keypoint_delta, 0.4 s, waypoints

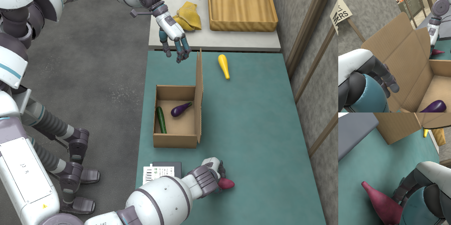R 191 1140 496, 45 89 -10, 9 7 99, 36, tips 21 28 153, 30 84 155, 6 85 155. L 23 918 946, 10 97 -20, -73 21 65, 40, tips 21 -28 153, 30 -88 155, 6 -88 154. Base. Camera 1168, 0 81 58, 100 0 0

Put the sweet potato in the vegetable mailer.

R469437493497501510500498481t501514497i500491498m500496498 L500500500496501502503499497t500501500i500500500m500500500 B500500500
